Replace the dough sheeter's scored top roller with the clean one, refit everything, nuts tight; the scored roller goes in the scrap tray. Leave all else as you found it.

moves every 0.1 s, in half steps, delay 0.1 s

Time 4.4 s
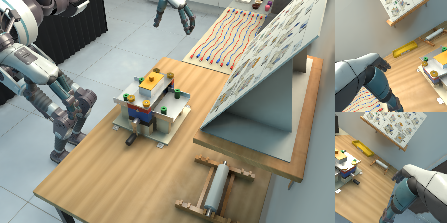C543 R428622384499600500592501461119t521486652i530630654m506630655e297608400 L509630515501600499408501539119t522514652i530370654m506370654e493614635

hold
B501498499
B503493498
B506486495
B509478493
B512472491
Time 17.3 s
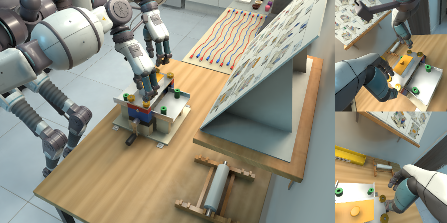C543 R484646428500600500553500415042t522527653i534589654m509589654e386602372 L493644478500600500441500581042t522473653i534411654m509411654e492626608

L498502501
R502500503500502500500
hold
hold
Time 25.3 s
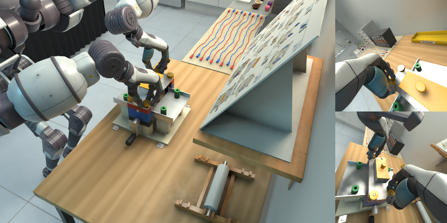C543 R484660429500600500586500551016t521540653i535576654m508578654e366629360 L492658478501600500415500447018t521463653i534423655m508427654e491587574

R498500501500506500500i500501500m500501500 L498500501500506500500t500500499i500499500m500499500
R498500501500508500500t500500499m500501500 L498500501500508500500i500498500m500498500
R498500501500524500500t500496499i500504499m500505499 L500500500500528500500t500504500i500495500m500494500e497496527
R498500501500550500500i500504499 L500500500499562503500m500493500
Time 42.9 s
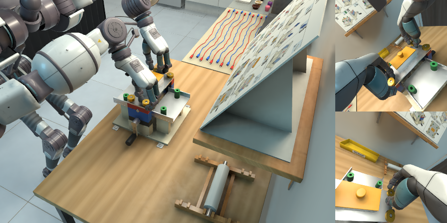C543 R484659430501600502565501424025t522538653i534584655m508584654e385623368 L492657479501600501432499573026t522467653i534419655m509421655e487599613

R500498496497474502500t500499500i500498500 L499500498498478501500t503469490i498517496m499512494e508518491
R497498495498426501500t502514496i499494498m499494498 L496500498500438500500t505456481i497524492m499519490
R497498495499400498500t504533487i498483494m499484494e407518455 L496500498500418500500t505460481i497525491m499518491
R497498495501394497500t505545478i497477492m499478491 L498498497500414500500t506459481i496526490m499519491
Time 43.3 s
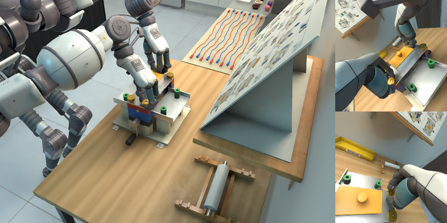C543 R484660430499600500571501430020t522541653i533580654m509582654e384621368 L493658479500600500427500568015t521459652i534421655m509425653e488602612

R499498494501396497500e416520468 L500498496502412499500t506462482i496524491m499518492
R500498496502402499500i497478492m499479491 L501498497503406498500t507466485i495521492m499516493
R500498496502406499500t503533486i498484495m499484494 L501498497503402498500t505475491i497514496m499510496e509446384
R501498497503410498500t501511496i499495498m499494498 L501498497503398498500t502491498i498505499m499504499e503446382
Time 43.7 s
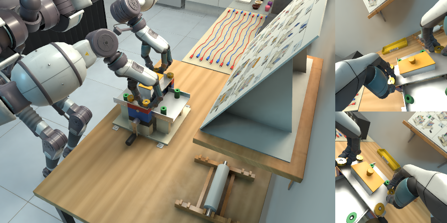C543 R484660430499600499599501486016t523543652i533579654m509580654e368624361 L492658479499600499402499522014t519459652i535423654m510425653e491597596

R501498497503414498500t501500500i500501500m500500499 L502498499503398498500t500499500i500499500m500499500e492438382
R502498499502440499500t501499500m500500499 L502498499503426498500t500500499e488448416
R501498502502476499500i499500500m501500500 L503498501503470498500i500499499m500499499
R500498504500522500500t499500500i499500500m500501500 L502498503502524499500t501499499i500499499
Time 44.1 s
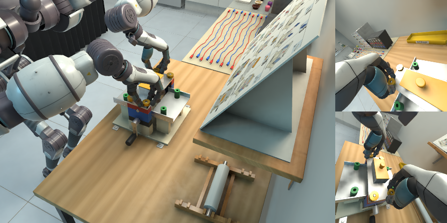C543 R484659429500600500588500548020t523541653i534581654m509582654e365629360 L492658478500600499413499451018t519461652i535421655m509423654e490586576

R500498504500560500500t499499500i500502500m500502500 L500498504501570502500t501501500i500497500m500498500
R499498503500582500500 L499498503501596502500t501502500i500496501m500496500
R499498503500590500500t500500499e519492505 L500498504498602501500i500498501m500496500
R501500502500592500500m500499500 L501500502498600501500
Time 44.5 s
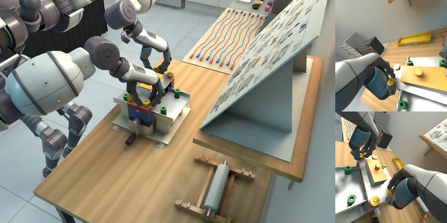C543 R484659429500600500598500519023t523540653i534582654m509584654e365627360 L492657478500600501401500486023t520464652i535419654m509421653e490588585

R504502502500598500500i500499500e561480522 L503500501498594501500t501501501e487544609
R503500501499602498500t499497501m500500501 L503500501497588502500i499503500m500498502
R502500503497606499500t499496501i500496500m500497501e594472542 L501500502497586502500t501498501i499506500m500502502e483544591
R502500503498608501500i500496500m500496500 L499502503497588502500t501496501m500503501
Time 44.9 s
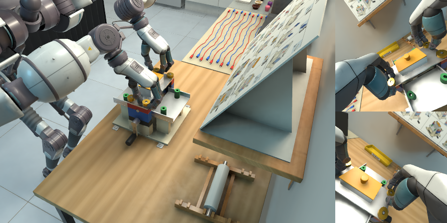C543 R484659430500600501592501462023t523539652i534583654m509583654e375624364 L492657478500600502410500543026t520465652i535418655m509419653e488596605

R502500503497580502500i500501500m500495500 L501500502497566502500i499502500m500505500e487528554
R500502500497538502500t500502500i499499500m500499500 L503502501t501495498i499506498m500503498
R498500497497510502500t502521494i498490497m499491496 L499500498497508502500t502486495i498511497m500506497
R496500498t504538485i497480494m499483492 Lt502482494i498513496m500507497
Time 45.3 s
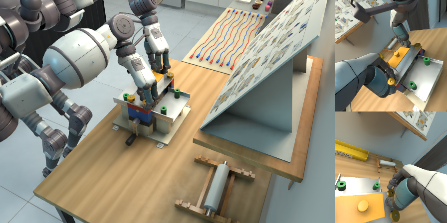C543 R485659430501600501552500415024t522536653i534581655m509580655e390621371 L493657479500600500442500582020t521462653i534421655m509422654e486601615

Rt504539483i498480493m499482492 Lt503479493i498513496m499508497
R500498500500486500500t505542479i497477491m499482491 L498498501500488500500t505468487i497519493m499513494e503502494
R499498498500448500500t505541480m499483492e449500472 L496498500502456499500t505470488e513506471
R499498498500410500500t506538482i496480492m499485493 L497498499502426499500t504475492i497517495m500511496
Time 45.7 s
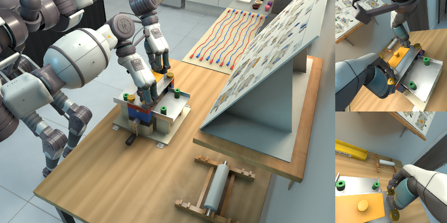C543 R484660430500600500552500415015t521541652i534578654m509576653e390621371 L493658479500600499443501582016t520460652i534422655m509424653e486602616

R498498497500394500500t506535484i497481493m500486494e400520452 L496498498502414499500t504478493m500510497
R498498497502392499500t505530487i497484494m500488495e406508462 L499498498502414499500t505476492m499510496
R499498498502400499500t505526490i497485495m500490496 L499498498502412499500t505478493i497515495m499509496
R500498500502406499500t505523492i497487496m500491497e441514479 L499498498503406498500t504484495i498512496m500506497e517460390
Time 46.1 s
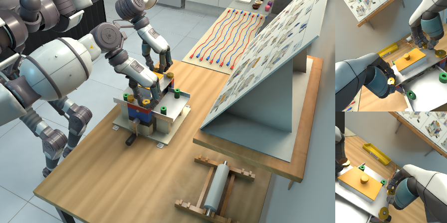C543 R484660430499600499594501467015t520542652i535578654m508576653e373623363 L492658478500600499408500539016t520460652i535422655m509424654e490599604

R500498500502410499500t503514496i498492498m500494498 L499498498503402498500t502491498i499507498m500503499e508448382
R500498500503412498500t501503499i500498499m500499499 L500498500503400498500t500498500i500501500m500501500e502450383
R501498502503420498500t500500499i501500500m500500499 L500498500503404498500t500499500i500499500m500499500e490440392
R499498503502450499500 L502498499504440500500t500499500e488452428
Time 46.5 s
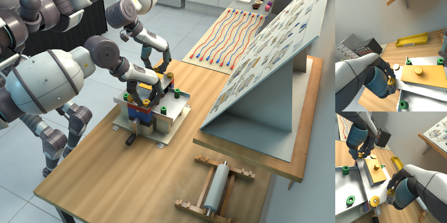C543 R484659429500600499595500530017t520541652i535579654m508577653e365626360 L492658478500600498404499473018t520462653i535422655m509424654e492591583

R499498503501488502500t500500499i500501500m501500500 L500498500504486500500t501500499i500499500m500499500
R499498505501534502500m500501500 L502498503503540501500t501500499i500498500m500499500
R499500505500568500500t500497501i499503500m500503500e497492499 L500500504500580500500t501503499i500496500m500496500
R498498504500586500500 L500500504498598501500t501504500i500496500
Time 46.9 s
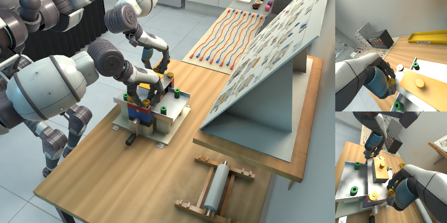C543 R484659429500600500588500547019t520540651i535580654m508579653e365627360 L492658478500600500412500453021t519463653i535421655m509422654e490586577

R499498503500592500500 L499500505498602501500m500498500
R501500502500596500500i500499500 L501500502498598501500t501501500i499498499
R503502501497602499500t500500499 L501500502497590502500t501500500i499500499e486546603
R503500501497606499500t501500501i499499500m501502501 L501502502497586502500t501498501i499506500m500501501
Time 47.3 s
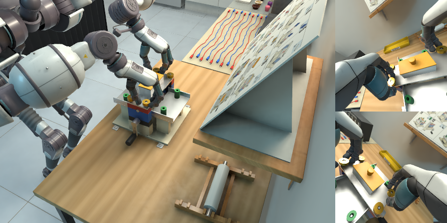C543 R484659430500600501600500491025t520537652i535583654m508582654e369625361 L492657479500600501402500518028t520467653i535417655m509419654e489593598

R503498501497608499500t501502501i499496500e598472545 L501500502497588502500t501497501i500505500m500504501e482542584
R501498502497602499500i499500500 L501500502497584502500t500496501i500505500
R503498501496566500500t501502500i499499500m500498500e564476534 L503498501497552502500t500498500i500502500m500501500
R500500500496518500500t502517495i498492498m499491497e519476512 L500500500497512502500t501490497i499507498m500504497
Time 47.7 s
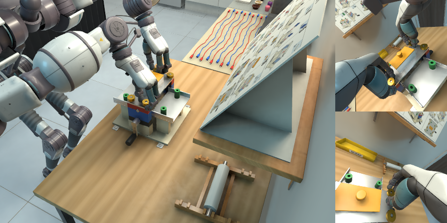C543 R484659430500600502569501427024t521538653i534581655m509584654e386621369 L492657479501600501430500571023t521464653i534420655m509421655e487601614

R497498495497460499500t504533486i498482494m499483493 L496500498498464501500t502479493i498513496m500510495
R495498496498416501500t506543478i497477491m499478490e420506458 L496500498500430500500t503475491i497515495m500511495e510464453
R496496493500396500500 L498498497502416499500t504474490i497516494m499511495
R499496494501394497500t505540480i496477492e405518460 L499498498502414499500t506470487i497518493m499513494
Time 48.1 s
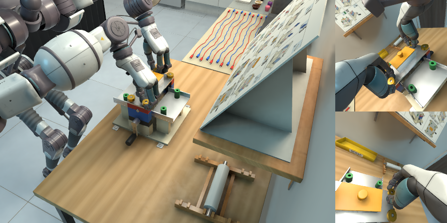C543 R484660430499600500575500434015t522544652i534578654m508579653e382619367 L492658479500600499424500565016t520459652i534422655m509424653e487599611

R500496496501400497500m499481492 L501496497502412499500t506470488i497518494
R500496496501406497500t505538482i497478492 L502496499503408498500t506471488m500512495e513456391
R502496496502412499500t503525490i498486495m500488495 L502496499503404498500t504481493i497511496m500508497
R502496496502414499500t501506498i499497499m501497499 L502496499503400498500t501495498i499502499m500502499e506468383
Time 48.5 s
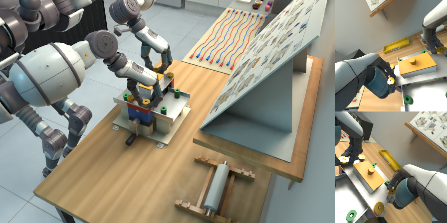C543 R484660430499600499600501499014t521544652i534578654m508579653e367623361 L492658478499600499400499509014t520459652i535423654m508425652e490592594

R502496499502418499500t500499500i499501500m501501500 L502496499503402498500t500499500i500499500m500499500e500466393
R500496500502446499500 L503496501503434498500t500499500i500499500e494468427
R501498502502484499500t500500499i500501500m500501500 L503496501503480498500t501499500i500499500m500499500
R500498504500530500500m500501500 L502498503502536499500t501499500i500499500m500499500
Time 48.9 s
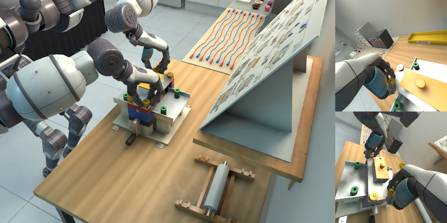C543 R484659429500600500587500549019t522541652i534580654m508580653e365627360 L492658478500600499413499450019t518462652i535422654m509423653e490586575

R500498504500566500500t500499500i500503500m500503500 L500500504501578502500t501500499i500497500m500497500e496508576
R500498504500584500500t500499500e505486501 L500500504499596503500t501500499
R499500503500588500500 L500500504498598501500m499497500
R501500502500590500500i499500500m500499500 L501500502498596501500t500499499m499500500e489538613
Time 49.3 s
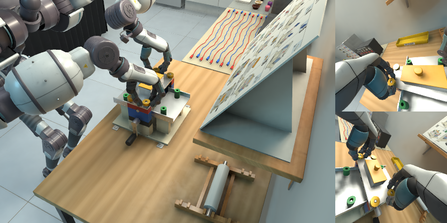C543 R484659429500600500597500523022t521539652i534582654m508582653e365625360 L492657478500600500402500481022t520464652i535420654m509421653e490587586

R503500501500596500500i500498500 L501502502498590501500t500501500m500500501
R501500502497604499500t500497501m501501501 L501500502497586502500t501502501i499501500m501498501e484540595
R501500502497608499500t500500501i500496500m501498501 L501500502497588502500t501500502i499504500m501502501
R502498503498606501500i499500500m501497501e601472550 L501498502497588502500i499504500
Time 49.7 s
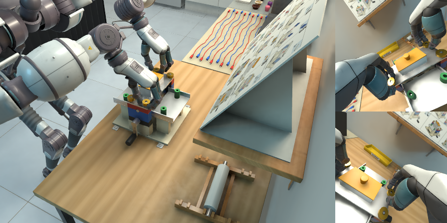C543 R484659430500600501588501452023t521539652i534582655m508582654e375622364 L492658479500600501414500550024t520464652i535419654m508420654e488594606

R501500502497572502500m500495500 L501500502497560502500t501497500i499500500m500504500
R500500500497526502500t500502499i499497499m500498499e530474520 L500500500497520502500t502488497i498507498m500505498
R498500497496470500500t502520494i499487497m499490496 L496500498498474501500t504471490i497516495m499512495e508512491
R496498498497424499500t504536485i498480494m499482492 L496498498500436500500t506459480i497524491m499518490
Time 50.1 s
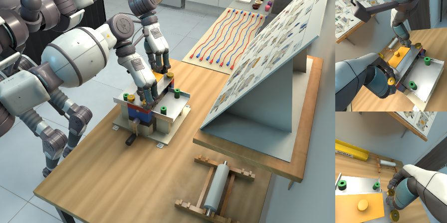C543 R484659430500600501554500416022t521539653i533581654m509581655e389618371 L493657479501600500441500580019t521461653i534419655m509423654e486600615

R496498498500398500500t506543479i497477492m498478490e403518452 L496498498500416500500t506461481m499518491
R497498495500392500500t506541480i497479492 L498498497500414500500t507462483i497524492
R500498496502398499500t506539481i496478492 L500496496502414499500t508464484i496523492m499515494
R501498497502406499500t505535484i496479493m501484493e438526476 L501496495503410498500t509469487i495520493m500511496e517462390
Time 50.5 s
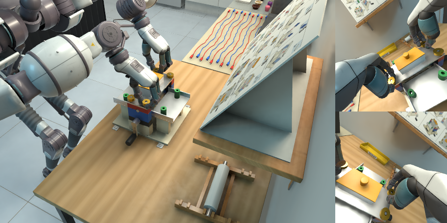C543 R484659430499600499593501463014t521543652i534578654m507577653e374620363 L492658479499600499409500542012t518456651i536421654m508427652e489598605

R501498497502410499500t503525490i497485495m501489495 L501496495503404498500t506478492i496514496m500506498e509446384
R501498497502412499500t501509497i500495498m500496498 L502496496503400498500t502492498i499504499m500502499e502448381
R502498499502414499500t501500500i501500500m499500500 L504496495503398498500t500499500i501499500m500499500e498454385
R502500499502440499500t501500500i500501500 L505496497503426498500t500499500e496468417
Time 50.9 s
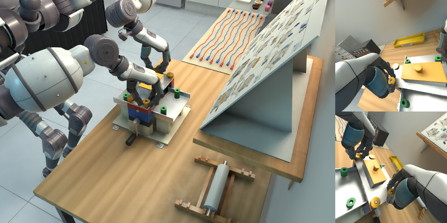C543 R484659429500600499597500526015t521543652i535578654m507577654e365624360 L492658479499600499402499479013t518458652i536422655m508428652e491590585

R504500500502476499500t501500500m500500499 L505496497503470498500t501499499i500498500m500499499
R502500503501522502500t500500499i499501500m500501500 L504498500502524499500t503499499i500498500m500499499
R502500503501556502500t500498500i500503500m500503500 L503500501500568500500t504500499i500496500m500497499e496504565
R499500503500578500500t500499499m500504500e503492501 L504500502499592503500t504501499m500496500
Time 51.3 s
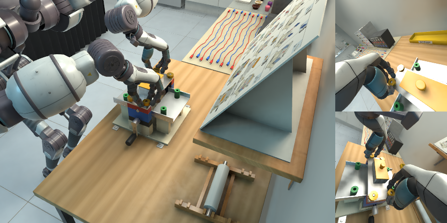C543 R484659429500600500589500545019t521540652i535580655m506578653e365626360 L492657478500600500411500455018t515462652i536420655m508426652e490586576

R501500502499586498500m500502500 L501498502499598503500i500498500m500496500e491522612
R501502502499590498500t500499500i500499500 L501500502498596501500m500499500
R504498502499596498500t500496501i499499500m501500501 L501500502498592501500m500501500e487538605
R501500502500602500500t500496502m503502501 L502502503497586502500t503504502i498501500m501495503
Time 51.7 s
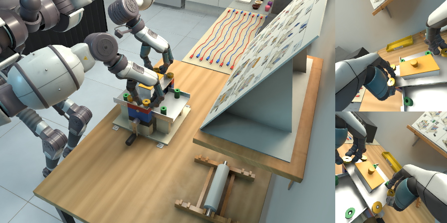C543 R484659429500600501600500490023t521538652i535582655m506581653e368623361 L492657478500600501402500518023t519463651i536417655m508422651e489590596

R502498503498606501500t500500501i499496500m503499501e592472539 L501500502497586502500i497505500m501498503e484542588
R503500501498608501500t500503501i500495500m502496500 L501500502497590502500m501501502
R503498501496588500500t501505500i500495500m500495500e586480545 L503500501497572502500i499505500
R500500500496548500500t501500500i500499500m500499500 L503500501497538502500t500499500i500501500m501500500
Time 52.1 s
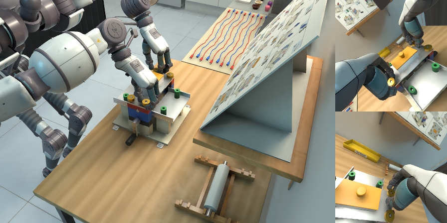C543 R484659430500600502568501427023t521537653i534579655m509580655e384619368 L492657479501600501430499571027t521467653i534420655m509420654e486598612

R500498500t502516495i498492497m499493497 Lt501481495i499509497m500506497
Rt504532487i497484494m499485493 L497500499498502501500t504464487i497518493m499515493
Rt504538483i497481492m499482491 Lt506456480i496524491m498520490
R500498500498492501500i497481493 L500498500498494501500t505464485i497520493m499516493
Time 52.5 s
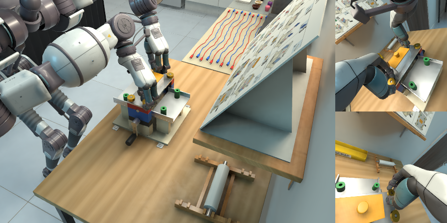C543 R485659430501600500552500414016t522541652i534577654m509577654e390618371 L493657479500600500443500582016t521460652i534423654m509424653e486601616

R499498498498456501500t504535485 L500498500500464500500t504470488i497518494m500512495e513516474
R498498497500416500500t503530488i497483494m499486494e420512458 L499498498502430499500t505464484i496522492m500515493
R497498495502396499500t503528489i497485494m499487494 L500498496502414499500e523486429
R497496495502394499500e401510458 L500496496502414499500t504465485i496521492m499514493
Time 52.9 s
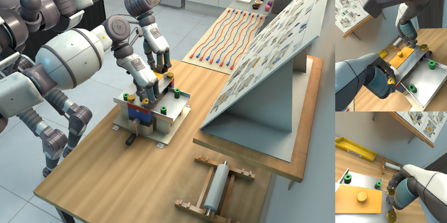C543 R485659430499600499574500432015t521542652i534577654m509577653e383619367 L493657479499600499425500566014t522459652i534422654m509425653e488603612

R500498496502398499500t503527489 L501496497502412499500t504468487i497519493m499513495
R501496497502406499500t503526490i498485495m500488495e435516475 L502496499503408498500t504471488i497518493m499511495
R500498496503410498500 L503494498503404498500t503473490i497516494m500510496
R501496497503412498500t503527490 L503494498503402498500t503476491i497515495m500508496e503452385
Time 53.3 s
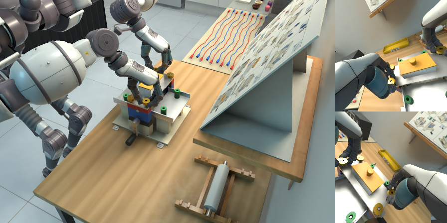C543 R484659430499600499600501497015t521542652i534577654m508577653e367622361 L492657478499600498401499511014t521459652i534423654m508426653e491597595

R502498499502416499500 L503492498503400498500t503478492i498513496m500507497e488428389
R502498499502442499500t502525490 L504492500505428497500t503478493e484434421
R502498499502474499500 L503492501503466498500
R501498502503494501500 L504492502t504477492
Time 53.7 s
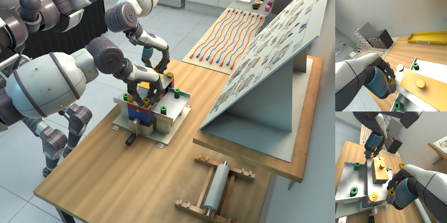C543 R484658429501600499587500549015t521542652i534577654m509577654e365626360 L492657478500600499413499450015t520461652i534424654m508425653e491587575

Lt505478493i498511496m500507497
Rt503527490m500487495
R500496500 L503494501t503487496i498507498m500504498
R499484503 L504498502502502499500t500498500i500501500m500501500
